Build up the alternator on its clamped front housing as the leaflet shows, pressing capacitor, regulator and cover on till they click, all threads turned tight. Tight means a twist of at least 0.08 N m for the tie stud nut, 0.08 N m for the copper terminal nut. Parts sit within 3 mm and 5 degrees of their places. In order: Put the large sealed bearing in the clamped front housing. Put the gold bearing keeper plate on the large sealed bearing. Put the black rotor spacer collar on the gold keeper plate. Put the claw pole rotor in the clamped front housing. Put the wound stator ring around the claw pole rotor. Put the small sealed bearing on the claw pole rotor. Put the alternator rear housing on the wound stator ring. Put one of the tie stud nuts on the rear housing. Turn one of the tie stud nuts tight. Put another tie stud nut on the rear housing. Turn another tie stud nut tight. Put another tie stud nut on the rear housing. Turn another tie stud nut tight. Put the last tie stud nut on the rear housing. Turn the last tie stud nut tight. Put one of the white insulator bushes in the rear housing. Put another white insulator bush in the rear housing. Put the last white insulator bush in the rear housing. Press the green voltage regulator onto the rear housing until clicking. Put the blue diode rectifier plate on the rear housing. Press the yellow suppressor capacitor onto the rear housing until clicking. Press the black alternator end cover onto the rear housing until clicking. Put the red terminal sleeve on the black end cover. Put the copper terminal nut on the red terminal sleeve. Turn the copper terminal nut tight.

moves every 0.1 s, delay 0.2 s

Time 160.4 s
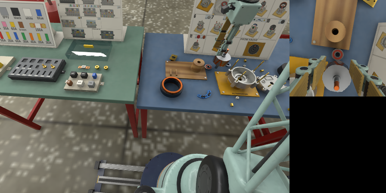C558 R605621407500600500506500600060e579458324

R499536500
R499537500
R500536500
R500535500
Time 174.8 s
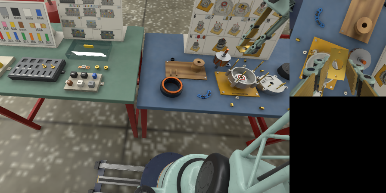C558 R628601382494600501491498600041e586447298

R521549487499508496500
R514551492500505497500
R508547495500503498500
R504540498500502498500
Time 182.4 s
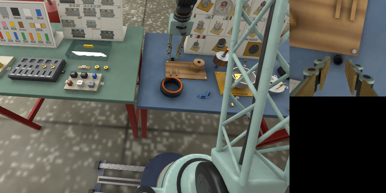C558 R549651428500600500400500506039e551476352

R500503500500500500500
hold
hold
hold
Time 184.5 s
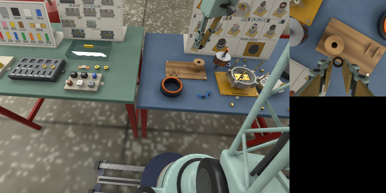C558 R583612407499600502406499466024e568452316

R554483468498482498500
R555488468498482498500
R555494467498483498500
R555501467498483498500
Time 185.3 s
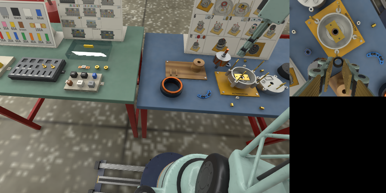C558 R627608382497600502434500425024e586448301

R523545486499492497500
R515546491499495497500
R508541495
R503533498500499498500
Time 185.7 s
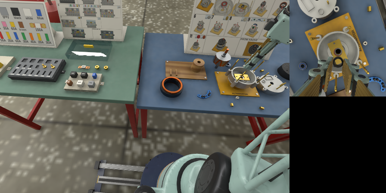C558 R638625375498600500443499418024e596454308

R501522499
R500514500
R500506500
hold
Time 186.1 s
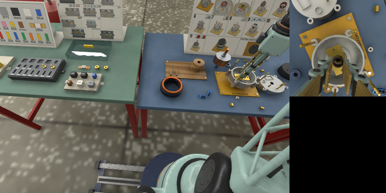C558 R639636375500600500444500417024e599458314

hold
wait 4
R500501500
R500502500
R500503500500500501500
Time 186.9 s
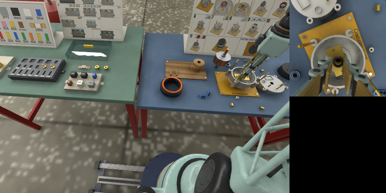C558 R639636375500600500444500417024e600458314

R500504500
R500504500
R500504500
R500503500
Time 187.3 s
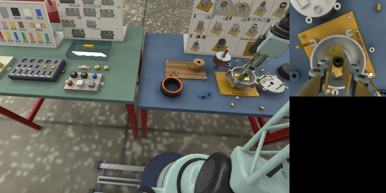C558 R639638375499600500444499417024e601459315

R500502500
hold
hold
R500500500500500500500
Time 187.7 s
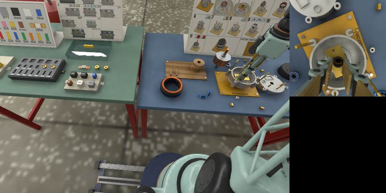C558 R639638375499600500444500417024e601459316

hold
hold
hold
hold
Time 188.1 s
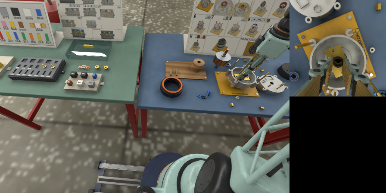C558 R639638375499600500444500417024e601459316

hold
hold
hold
R500500500500500500511
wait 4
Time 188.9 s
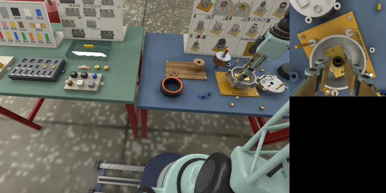C558 R639638375500600500444500417035e601459315

hold
R500495500
R500487500
R500472500
R500459500
R499449502
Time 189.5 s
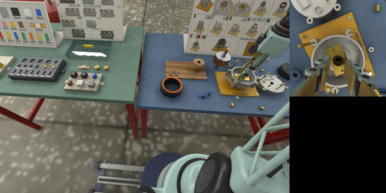C558 R639632375500600500444500417035e598456312

R497447505499500501540
R493454513499500501540
R487465522499499501540
R479481535499499500540
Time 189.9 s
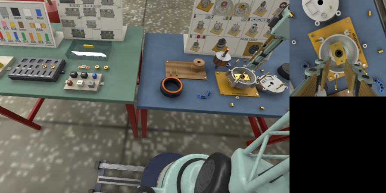C558 R637611377500600501444501417037e590449302

R474492544499499500540
R472504548500499501538
R473511546
R477515538501500501500
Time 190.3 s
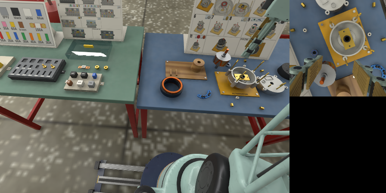C558 R628606393500600499445500417091e586451309

R481515530
R489512519
R494509511
R497505505
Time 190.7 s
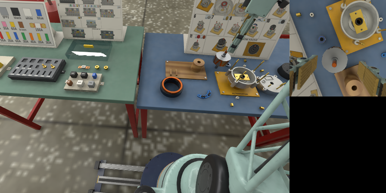C558 R620612406500600499445499417100e585456320

hold
hold
hold
R501505500
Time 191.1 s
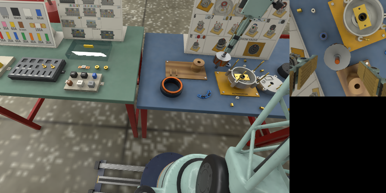C558 R619613408500600500445500417100e585457321

R501512501
R501522501500499500500
R500529500
R500534500
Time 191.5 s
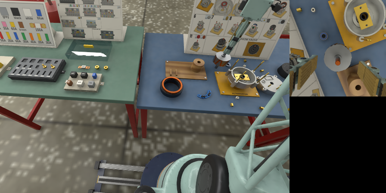C558 R619618408499600500445500416100e586459323

R500534500
R500530500
R500525500
R500517500
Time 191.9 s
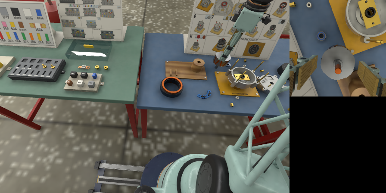C558 R619632408499600499446499416100e589464330

R500510500501500499475
R500504500
hold
hold
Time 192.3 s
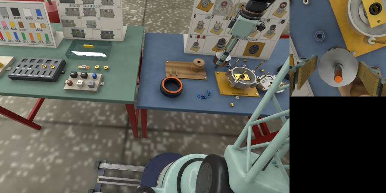C558 R619637408500600500446500416091e590466333

hold
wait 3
R500496500
R501491501
R504484502
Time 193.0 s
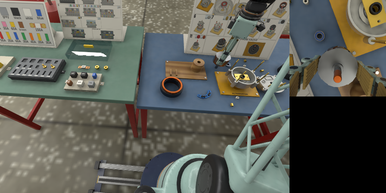C558 R619637408500600500446500416086e589466333

R509476504500499500500
R517469507500497500500
R525461509501496500500
R531457504501495500500
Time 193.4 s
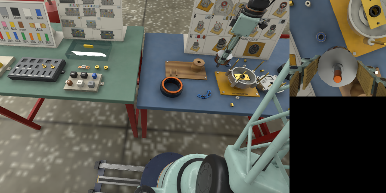C558 R622632409500600500447500415086e590464330

R533456496501494500500
R530460484501493499500
R524463472501493498500
R516468460501494498500
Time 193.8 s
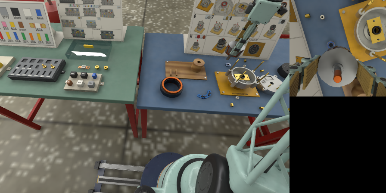C558 R634617409499600500454499411086e594461322

R510474452500494499500
R504482448499494499500
R501491449498495499500
R498502456498497500500
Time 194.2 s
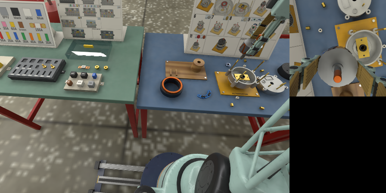C558 R641606392500600502463502407086e591451306

R497510466497498500500
R497515479
R498517490498499500500
R499513496
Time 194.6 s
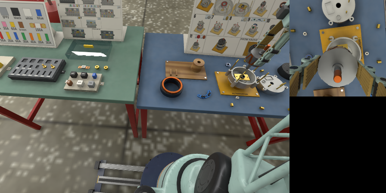C558 R640610376501600502467502406086e591449299

R500506499
R500498499
hold
hold
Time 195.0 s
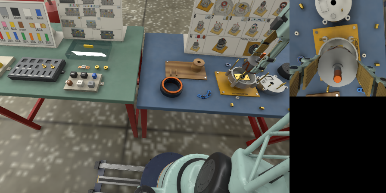C558 R640617374501600500468500405086e593450302

hold
R499495500
hold
hold
hold
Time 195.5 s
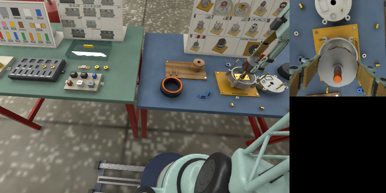C558 R640617374501600500467501405086e593450302

hold
R500495499
R500497500
R500499500
R500500500
R499500499
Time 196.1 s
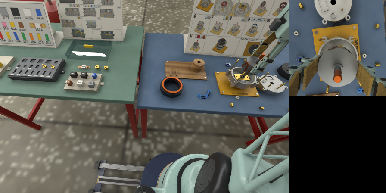C558 R640618374501600500467501405086e593451303

R499499499
R500499500
R500499500
R500500500
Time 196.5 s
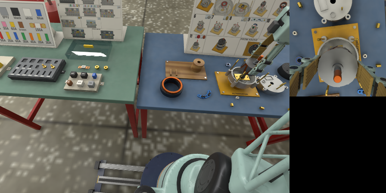C558 R640620374501600500467501405086e594451304

R500500500
R500500500
R500500500
R500500500
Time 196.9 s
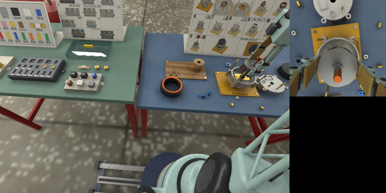C558 R640623374500600500467500405086e595452306

R500500500
R500500500
R499500499
R499500499
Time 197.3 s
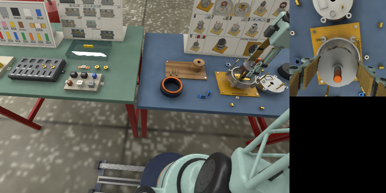C558 R640625374501600500467500405086e596453307

R499500500
R500500500
R500499500
R500499499
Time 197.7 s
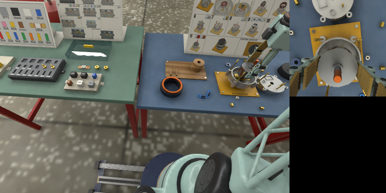C558 R640627374501600500467500405086e596454308

R500499499
R500500500
R500500500
R499500500
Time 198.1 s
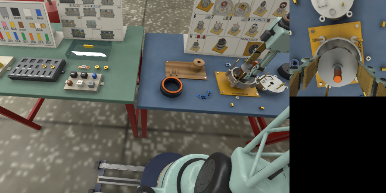C558 R640630374501600500467501405086e597455310

R499500500
R500500500
R500499500
R500494500
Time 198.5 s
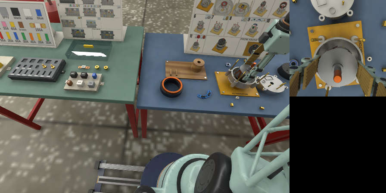C558 R640632374501600500467500405086e598456311

hold
hold
hold
hold
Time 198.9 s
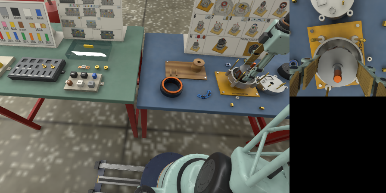C558 R640632374501600500467501405086e598456311

hold
R500500499500500500514
hold
hold
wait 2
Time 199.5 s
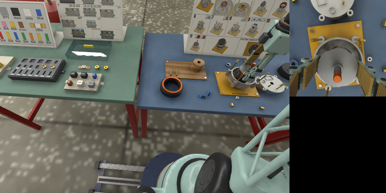C558 R640632374501600500467501405100e598456311

hold
hold
R500494500
R500486500
R499473500
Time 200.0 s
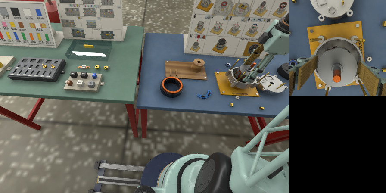C558 R640631374501600500467501405101e598456311

R497466500500500500540
R488464498499501500540
R477470497499502500540
R460477496499503500531
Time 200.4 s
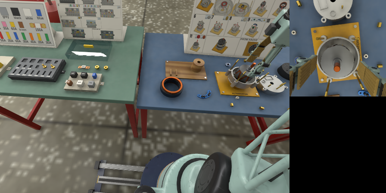C558 R638619374501600501467501406114e592450303

R446483494500503501500
R437491494500504501500
R434498493499504502500
R432504493499505502500
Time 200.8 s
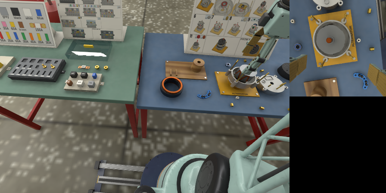C558 R618611372502600501462502407144e579444295

R432508492500505503500
R432511492500504503500
R434514493500504504500
R434516493500504504500
